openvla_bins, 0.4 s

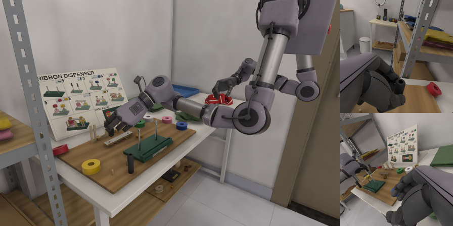R 271 -98 1024, -24 76 -61, -97 -12 23, 29, tips 15 25 125, 22 69 126, 5 69 125, -13 70 122, -33 70 109. L -208 42 705, -69 56 46, 34 -32 89, 14, tips 15 -32 125, 22 -60 126, 5 -61 125, -12 -42 58, -27 -39 53. Base. Camera 437, 3 -94 -35

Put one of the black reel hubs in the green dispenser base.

128 128 128 128 128 128 78 128 128 128 128 128 128 128 128 128 128 128 128 128 128 128 189 104 133 128 154 137 0 128 128 128 128 128 128 128 128 128 128 128 128 128 128 128 128 128 128
